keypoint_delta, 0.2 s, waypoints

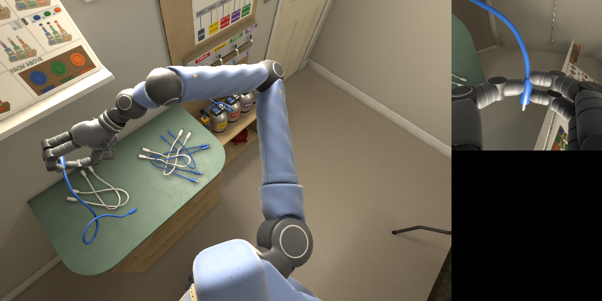R -416 573 250, -76 44 -48, -37 -90 -24, 7, tips 0 -15 158, 15 13 160, -15 14 160. Base. Camera 1950, 4 88 48, 100 -5 0

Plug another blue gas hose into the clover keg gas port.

R501499503496492498501503502t500517490i500485492m500484492 B500500500
